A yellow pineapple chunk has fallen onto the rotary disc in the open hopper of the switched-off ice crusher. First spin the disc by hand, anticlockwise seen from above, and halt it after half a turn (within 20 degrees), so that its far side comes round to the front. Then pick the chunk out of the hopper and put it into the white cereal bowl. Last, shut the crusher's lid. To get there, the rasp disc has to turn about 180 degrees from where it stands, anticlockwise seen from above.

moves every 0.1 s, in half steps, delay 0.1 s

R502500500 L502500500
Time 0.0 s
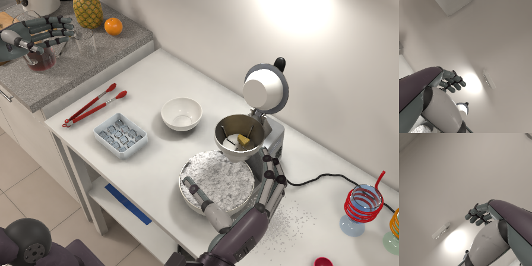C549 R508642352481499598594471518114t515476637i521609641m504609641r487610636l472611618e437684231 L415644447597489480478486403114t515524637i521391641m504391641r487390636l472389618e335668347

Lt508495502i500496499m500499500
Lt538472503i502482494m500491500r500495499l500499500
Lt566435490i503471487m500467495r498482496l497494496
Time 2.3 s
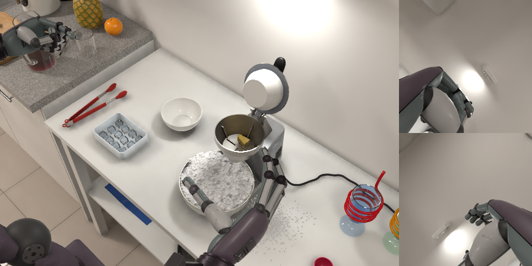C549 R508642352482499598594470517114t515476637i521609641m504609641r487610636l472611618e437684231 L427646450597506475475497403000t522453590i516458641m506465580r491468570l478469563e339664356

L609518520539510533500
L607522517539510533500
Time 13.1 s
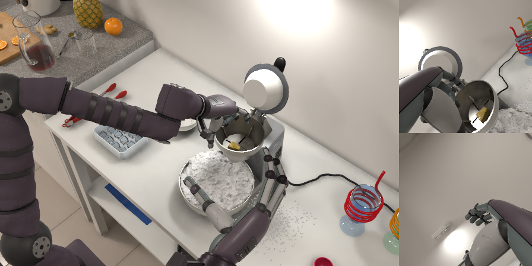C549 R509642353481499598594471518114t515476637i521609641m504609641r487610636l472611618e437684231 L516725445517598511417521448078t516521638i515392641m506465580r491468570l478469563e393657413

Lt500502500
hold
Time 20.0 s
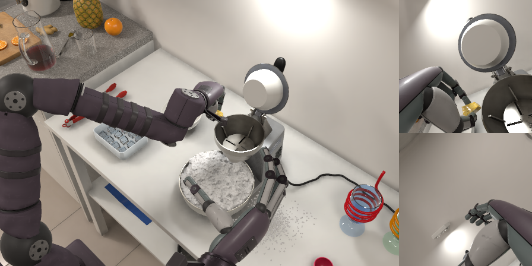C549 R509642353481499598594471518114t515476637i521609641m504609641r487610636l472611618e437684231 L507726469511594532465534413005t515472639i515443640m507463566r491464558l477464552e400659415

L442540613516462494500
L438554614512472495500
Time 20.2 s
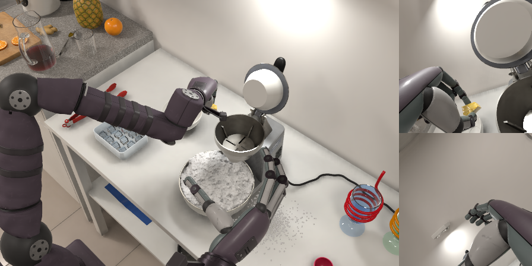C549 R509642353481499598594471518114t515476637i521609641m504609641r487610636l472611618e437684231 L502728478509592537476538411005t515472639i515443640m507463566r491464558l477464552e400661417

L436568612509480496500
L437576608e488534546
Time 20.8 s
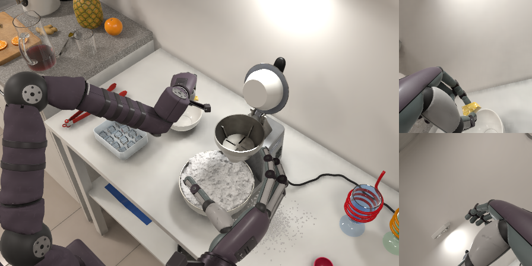C549 R509642353481499598594471518114t515476637i521609641m504609641r487610636l472611618e437684231 L488747503507591541484542411005t515472639i515443640m507463566r491464558l477464552e398669427

L454596575
L461588562
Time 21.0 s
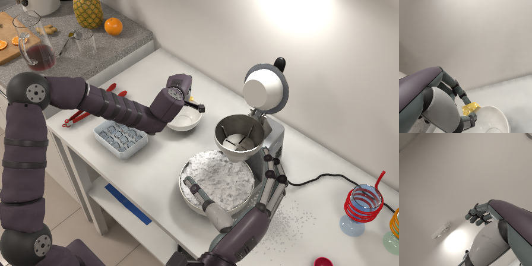C549 R508642353481499598594471518114t515476637i521609641m504609641r487610636l472611618e437684231 L484754510507591541484542411005t515472639i515443640m507463566r491464558l477464552e397673431

L467574549
L477552531
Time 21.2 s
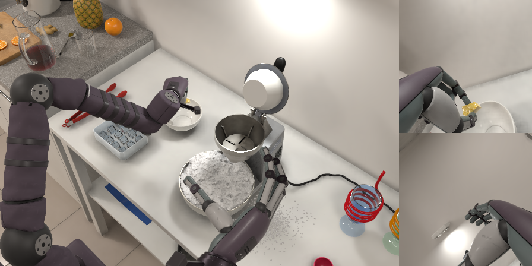C549 R509642353481499598594471518114t515476637i521609641m504609641r487610636l472611618e437684231 L481761514507591541484542411005t515472639i515443640m507463566r491464558l477464552e397676434

L487532517
hold
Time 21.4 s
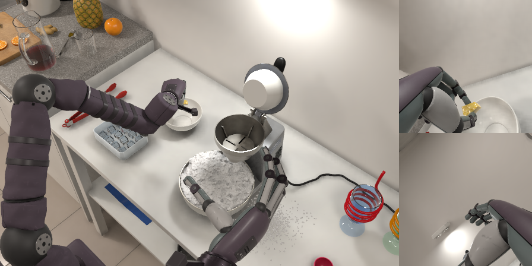C549 R508642353481499598594471518114t515476637i521609641m504609641r487610636l472611618e437684231 L480764516507591541484542411005t515472639i515443640m507463566r491464558l477464552e397678436

L498504501
hold
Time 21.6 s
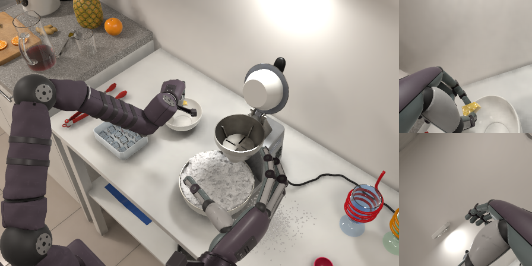C549 R509642353481499598594471518114t515476637i521609641m504609641r487610636l472611618e437684231 L480765517507591542484542411005t515472639i515443640m507463566r491464558l477464552e397679436

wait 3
L500496498
hold
hold
L500518500
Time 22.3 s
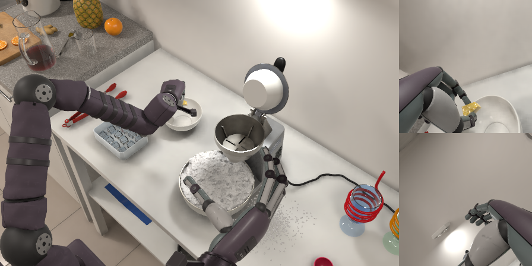C549 R508642353481499598594471518114t515476637i521609641m504609641r487610636l472611618e437684231 L480765516507591542484542411005t515472639i515443640m507463566r491464558l477464552e397679436

L499542504
L498566508
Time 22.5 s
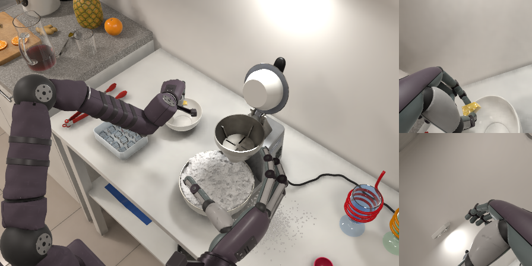C549 R508642353481499598594471518114t515476637i521609641m504609641r487610636l472611618e437684231 L480766516507591542484542411005t515472639i515443640m507463566r491464558l477464552e397680437

L498578510
L498578510
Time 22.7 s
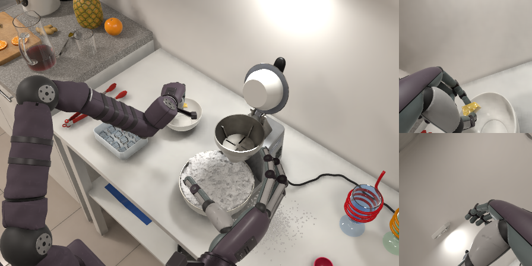C549 R508642353481499598594471518114t515476637i521609641m504609641r487610636l472611618e437684231 L480772517507591542484542411005t515472639i515443640m507463566r491464558l477464552e398684440

L498570508
L499556506
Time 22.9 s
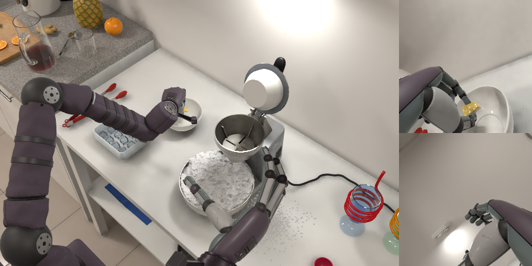C549 R509642353481499598594471518114t515476637i521609641m504609641r487610636l472611618e437684231 L480778518507591541484542411005t515472639i515443640m507463566r491464558l477464552e399687442

L499542504
hold
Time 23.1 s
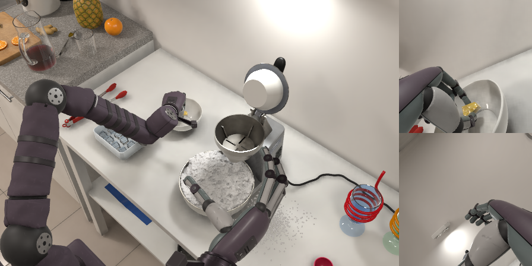C549 R509642353481499598594471518114t515476637i521609641m504609641r487610636l472611618e437684231 L480783519507591541484542411005t515472639i515443640m507463566r491464558l477464552e399690444

L500512502
L500502500
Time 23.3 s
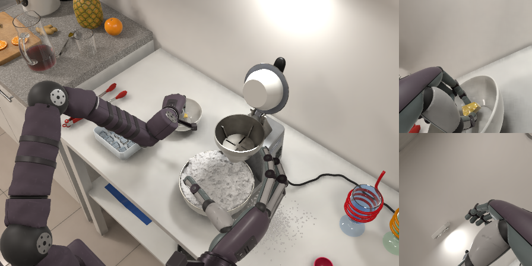C549 R509642353481499598594471518114t515476637i521609641m504609641r487610636l472611618e437684231 L480785519507591541484542411005t515472639i515443640m507463566r491464558l477464552e400691444

hold
hold
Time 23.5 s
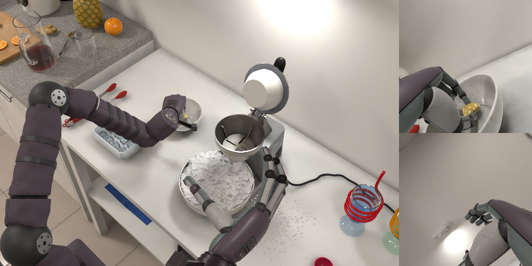C549 R509642353481499598594471518114t515476637i521609641m504609641r487610636l472611618e437684231 L480785519507591542484542411005t515472639i515443640m507463566r491464558l477464552e400691444

hold
Ri499500500m500492500r500498500
Ri497500500m500463493r500475500l499490505
Ri495500500m501437470r501441483l499455506
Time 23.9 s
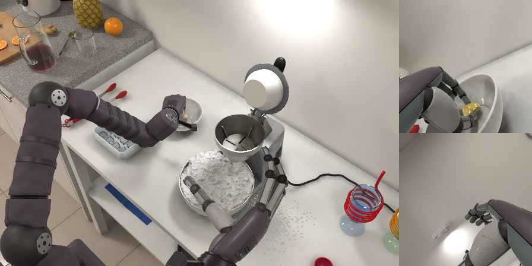C549 R509642353481499598594471518114t515476637i521609641m504605640r487609636l472611618e437684231 L480785519507591542484542411005t515472639i515443640m507463566r491464558l477464552e400691444

Ri495500500m502441450r503430452l503424481
Rm502464450r504451439l506434449
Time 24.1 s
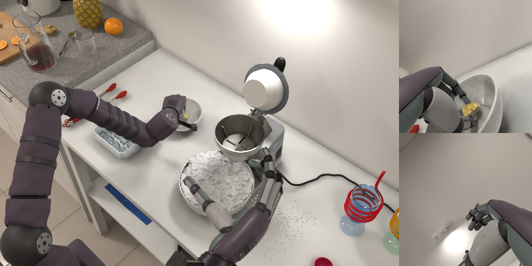C549 R508642353481499598594471518093t515475637i517609641m504557623r488566628l471581627e437684231 L480785519507591542484542411005t515472639i515443640m507463566r491464558l477464552e400691444

Rm502487470r503481454l505468442
Rm501496488l503495466
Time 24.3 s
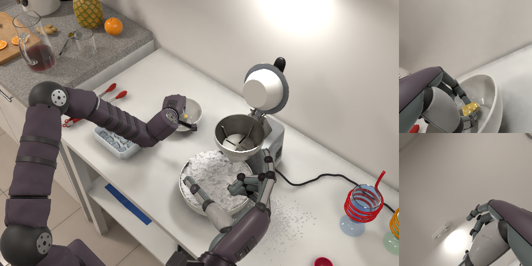C549 R508642353481499598594471518083t515475637i515609641m506537588r491533583l476530587e437684231 L480785519507591542484542411005t515472639i515443640m507463566r491464558l477464552e400691444

Rm500499496r500499493l501502486
R500498502t500505502i500494500m500500498 Lt501491498i501509497
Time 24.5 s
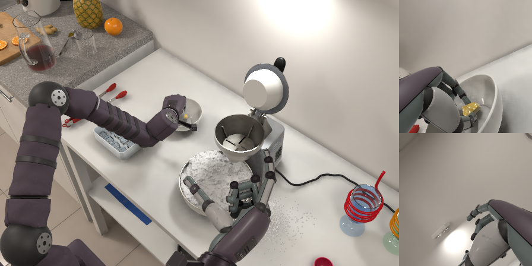C549 R509642353481499598594471518082t515475637i515609641m507535582r491532572l477531567e437684231 L480785519507591542484542411005t515472639i515443640m507463566r491464558l477464552e400691444

R505496514496498493500t500511502i500488500 Lt500497499i500503499
R512494532491494485500t500511502i500488500 L499496498t500501500i500499500
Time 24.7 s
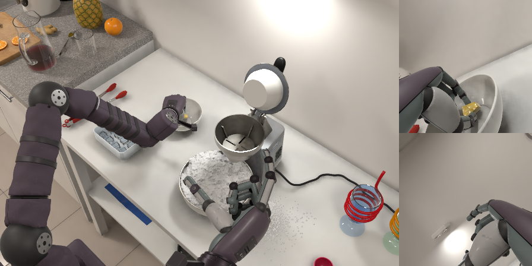C549 R509642353481499598594471518078t515478638i515606641m506535580r491532570l477532564e438683231 L480785519507591542484542411005t515472639i515443640m507463566r491464558l477464552e400691444

R523492555485490478500t500513501i500488500 Lt500503500i500497500
R531488574481486470500t500512500i500488500 L500490498t500505500i500495500
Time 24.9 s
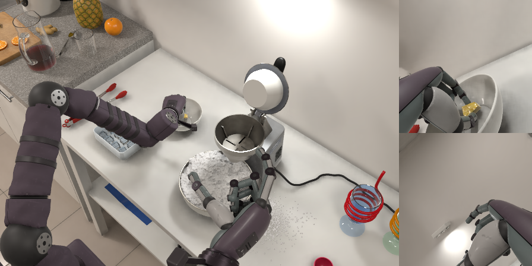C549 R509642356480503598592467520065t515486640i515597641m507535580r491532570l477532563e444680231 L479785519507591542484542411007t515474639i515441641m507463566r491464558l477464552e400691444

R533486587478486463500t500511500i500488500 L499474496t500509500i500492500m500502506r500502505l500502504
R536484592477484461500t500509500i500488500 L498454493t500507500i500494500m500503509r500504508l500502505
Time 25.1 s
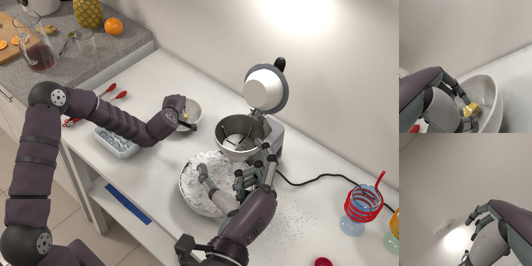C549 R512641362477510597588461525052t515495640i515589641m507535580r491532570l477532563e453676233 L480784519507591542484542411011t515476639i515438641m507463566r491464558l477464552e399691444

R535484596477484459500t500512500i500488500 L497430489i500497500m500503509r500503509l500502505
R535484596477484459500t500505500i500496500m500500499l500500499 L494414484m500500507r500501507l500501506
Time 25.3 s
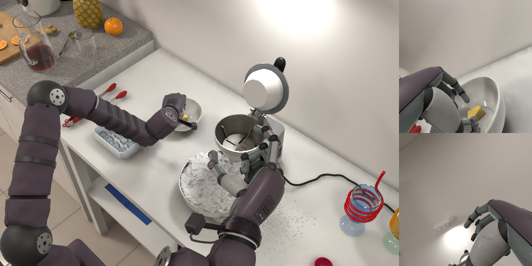C549 R515641369474519595582453532044t515500640i515582641m507535580r491532570l477532563e463671237 L479781519507591542484542411017t515482639i515434641m507465573r491467564l477466556e398687442

R535484598477484459500t500513499i500489498m500500496r500501497l500500497 L485404478m500499505r500500504l500502505
R533484597477484461500t500500499i500497500m500500499r500501500l500500499 L474402471r500500503l500502504
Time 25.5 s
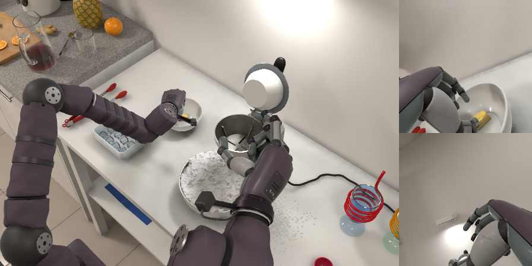C549 R517640377472528592575447539036t515505640i515578641m507535580r491532570l477532563e472666242 L479774517507591542484542411018t515482639i515434641m507466577r491467568l478467559e397682439

R531486597477484459500t500499500m500500501r500500501 L459404460m500500502l500501502
R531488595477484459500t500497500 L446408453
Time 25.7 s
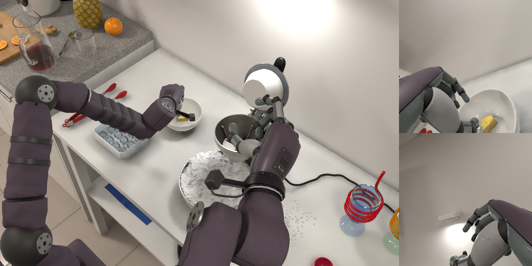C549 R520639385471537589567442546030t515509639i515573640m507535578r491533569l477532561e480662248 L477766515507591542484542411018t515482639i515434641m507465579r491467569l478469562e394677435

R530490592478486457500t500501500l500500501 L433412446
R528494592480486458500t500505500i500495499r500500499 L428418442
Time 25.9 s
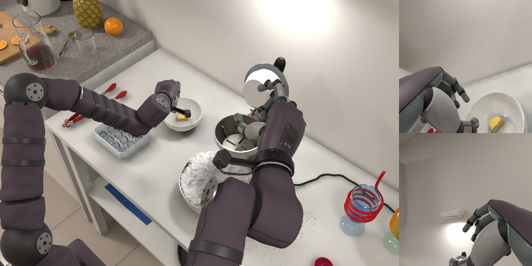C549 R523639392472545585558438553033t515507640i515574641m507535580r491532570l477532562e486659256 L473759512507590542484543411018t515482639i515434641m507465580r491467570l478468562e390670429

R525496589480486458500t500512499i501486497m500500496r500500496l500501497 L426422442
R523500586482486458500t500501500i500501500m500500501r501500500l501500500 L428428444
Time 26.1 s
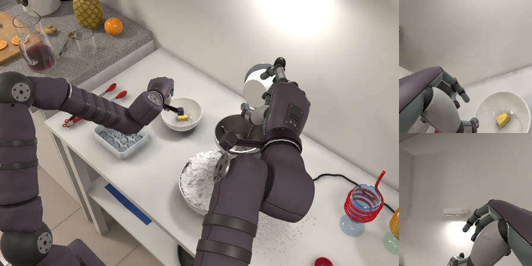C549 R525639399474553581548435558029t515509639i515572640m507535580r491532570l477532563e490656264 L468753507507590542484543411018t515482639i515434641m507465580r491467570l478468562e385664422

R522504584482486456500m500500501r500500501 L440438452
R520508582483486454500l500499502 L452452463
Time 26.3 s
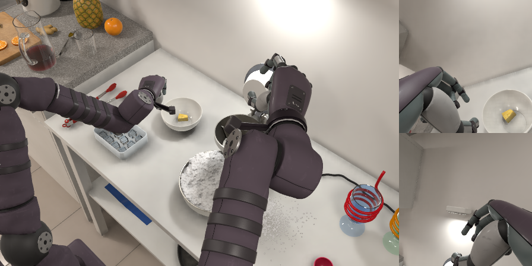C549 R527640406478560577538433564023t515514639i515569640m507535579r492532569l478532561e492653272 L462747503508590542484543411018t515482639i515434641m507465580r491467570l477468562e382659414

R516510581485486455500t500497500 L471470476
R515510578485486453500
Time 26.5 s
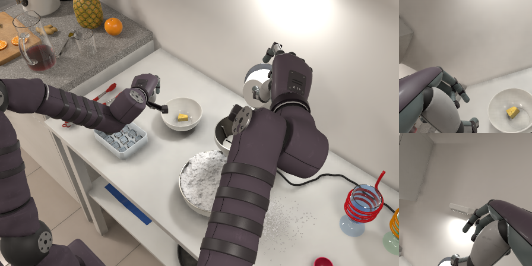C549 R529641412483566573527432568030t515510639i515574640m507535580r491532570l478532562e491650281 L459743500508590542484543411018t515482639i515434641m507465580r491467570l477468562e380657410

R512512575487486453500
R510516573487486453500
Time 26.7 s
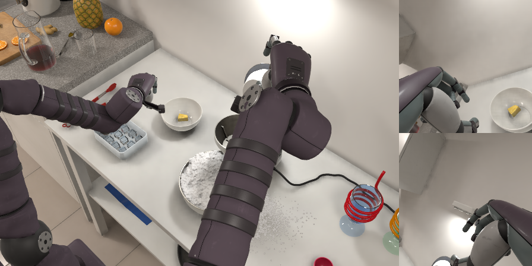C549 R531642419488571569516432572030t515509639i515574640m507535580r491532570l478531562e488648291 L458742499507591542484542411018t515482639i515434641m507465580r491467570l477468562e380656409

R511520571487486453500
R511524571489486454500
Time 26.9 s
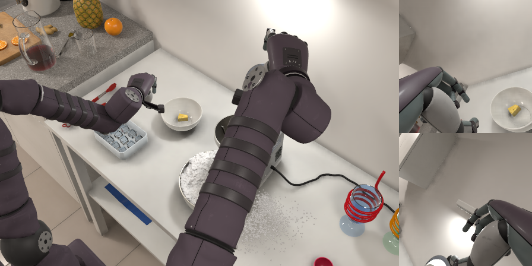C549 R532644424495574567505434575031t515509639i515574640m507535580r491532570l478531562e487647299 L458742499507591542484542411018t515482639i515434641m507465580r491467570l477468562e380656409

R509528568489486454500 L499498498
R508532566489486454500
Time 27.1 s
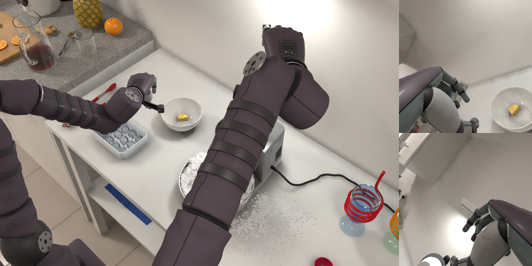C549 R533646430502577564493436577031t515509639i515574640m507535580r491532570l478531562e486647306 L457742499507591542484542411018t515482639i515434641m507465580r491467570l477468562e380656409

R506534564491486454500
R505534561492486452500
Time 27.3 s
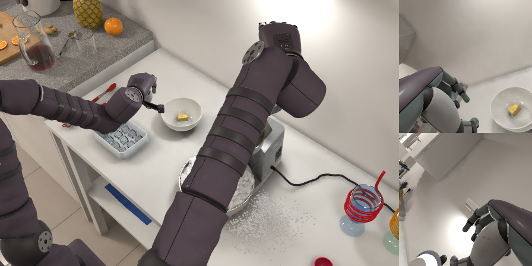C549 R534649435510578562483440578031t515509639i515574640m507535580r491532570l478531562e486648312 L457742499507591542484542411018t515482639i515434641m507465580r491467570l477468562e380656409

R505536559492486452500
R503538559492486452500
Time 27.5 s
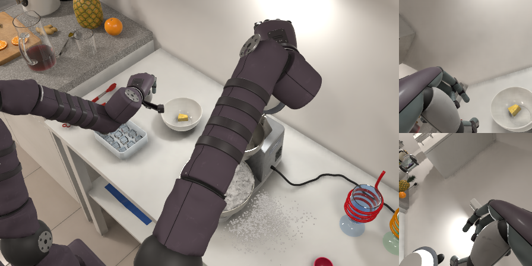C549 R535651440517577561472445578031t515509639i515574640m507535580r491532570l478531562e486649317 L457742499507591542484542411018t515482639i515434641m507465580r491467570l477468562e380656409

R504540557494486453500e495514561
R502540556494486453500e493514558
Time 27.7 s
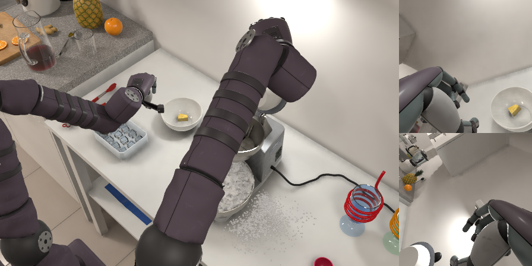C549 R535654445525576560462451578031t515509639i515574640m507535580r491532570l478531562e485650322 L457742499507591542484542411018t515482639i515434641m507465580r491467570l477468562e380656409

R504540555494486453500
R504542557494486453500
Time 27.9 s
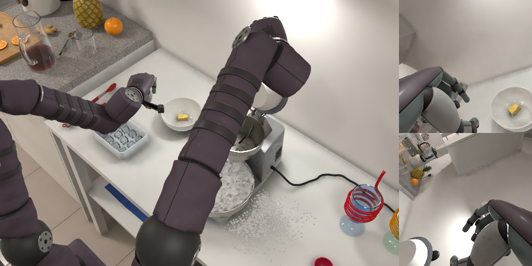C549 R536658450532573560453457577031t515509639i515574640m507535580r491532570l478531562e484651326 L457742499507591542484542411018t515482639i515434641m507465580r491467570l477468562e380656408

R506544557494486453500
R506546557492486452500
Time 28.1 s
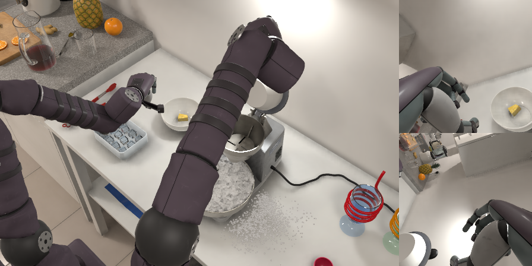C549 R537661455539570560445465576031t515509639i515574640m507535580r491532570l478531562e484652330 L457742499507591542484542411018t515482639i515434641m507465580r491467570l477468562e380656408

R508548558492486452500
R509552560492486452500
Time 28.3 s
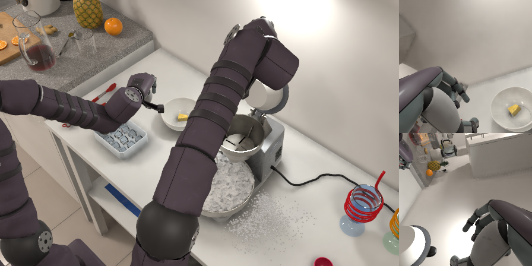C549 R538664459546566560438475575031t515509639i515574640m507535580r491532570l478531562e484654334 L457742499507591542484542411018t515482639i515434641m507465580r491467570l477468562e380656408

R515560564494486453500
R522570568494486457500
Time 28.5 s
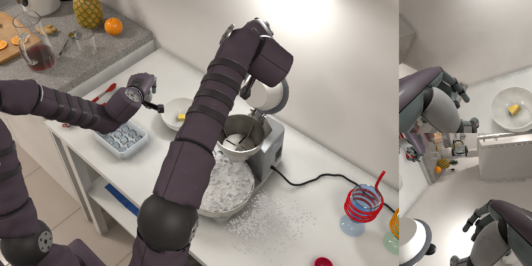C549 R539668464552561560433485573031t515509639i515574640m507535580r491532570l478531562e484656339 L457742499507591542484542411018t515482639i515434641m507465580r491467570l477468562e380656408

R531578566496490466500
R538584559498494477500
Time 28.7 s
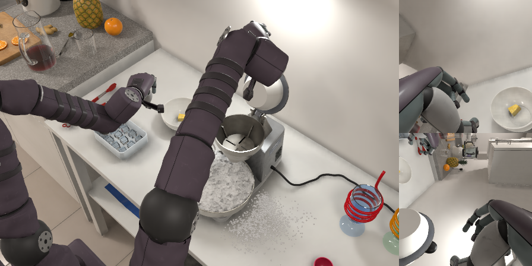C549 R541674470556555562429494570031t515509639i515574640m507535580r491532570l478531562e485659343 L457742499507591542484542411018t515482639i515434641m507465580r491467570l477468562e380656408

R537574549499496487500
R532560535
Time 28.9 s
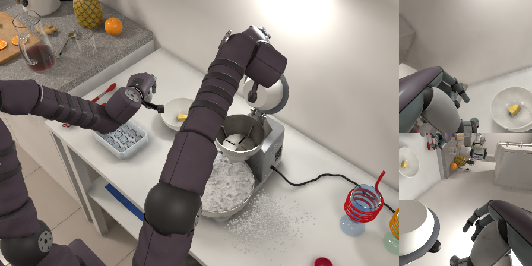C549 R544680475559552562428499569031t515509639i515574640m507535580r491532570l478531562e487662348 L457742499507591542484542411018t515482639i515434641m507465580r491467570l477468562e380656408

R522536520
hold
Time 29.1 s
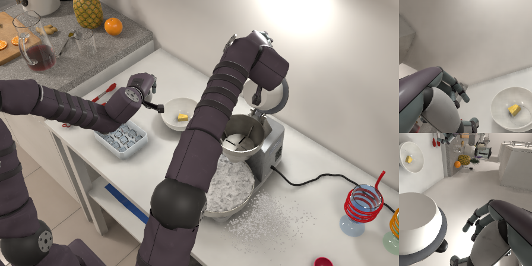C549 R546685478559552562427500569031t515509639i515574640m507535580r491532570l478531562e489664350 L457743499507591542484542411018t515482639i515434641m507465580r491467570l477468562e380656408

R504506501
hold
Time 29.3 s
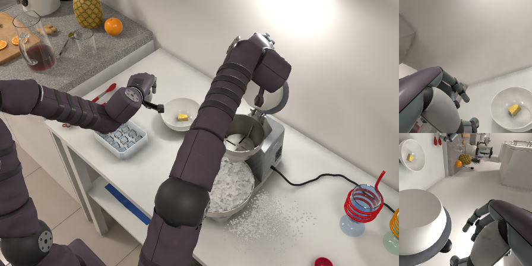C549 R547686479559552562427500568031t515509639i515574640m507535580r491532570l478531562e489665351 L457742499507591542484542411018t515482639i515434641m507465580r491467570l477468562e380656408

hold
hold
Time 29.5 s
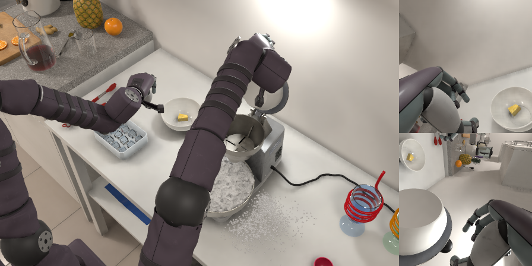C549 R547687479559551562427500569031t515509639i515574640m507535580r491532570l478531562e489665351 L457742499507591542484542411018t515482639i515434641m507465580r491467570l477468562e380656408

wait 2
R500496494
R498496491
hold
